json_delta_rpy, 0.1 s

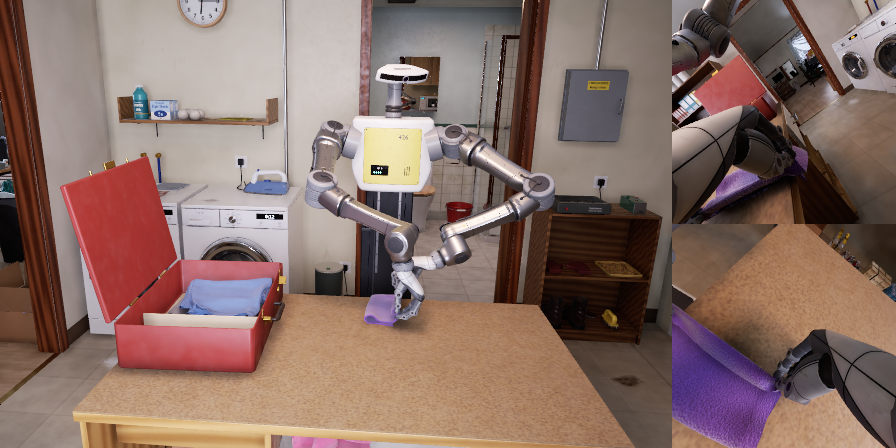R 643 32 41, -3 -45 -89, 7 89 -45, 0, tips 19 51 132, 26 63 136, 5 61 135, -11 55 132. L 426 46 39, 0 -40 -91, 0 91 -40, 0, tips 19 -50 132, 27 -56 134, 7 -62 136, -11 -54 132. Base. Camera 2147 -30 729, -96 -8 -27, -9 100 1

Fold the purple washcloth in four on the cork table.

{"right": {"position": {"x": -0.2, "y": -3.8, "z": 2.6}, "rotation": {"roll": 1.2, "pitch": 0.1, "yaw": 0.0}}, "left": {"position": {"x": -0.5, "y": -4.6, "z": 3.4}, "rotation": {"roll": 0.9, "pitch": -0.2, "yaw": 0.1}}}
